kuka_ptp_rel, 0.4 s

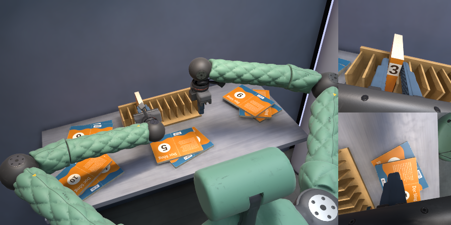R joints 101 44 -81 115 104 -102 -16, 663 -132 180, 0 0 -100, -100 0 0, 0. L joints 102 40 -106 123 13 -79 -80, 827 85 139, 98 0 -20, 0 -100 0, 24. Torso joints 454. Base. Camera -277 253 1067, 73 -19 -66, -32 -95 -8

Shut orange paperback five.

R: PTP_REL {A1 0.06, A2 -0.02, A3 0.00, A4 0.01, A5 -0.12, A6 0.06, A7 0.26}
L: PTP_REL {A1 2.28, A2 -0.52, A3 2.66, A4 3.50, A5 14.81, A6 -2.48, A7 -2.76}
SET_torso({t1 -1.1})
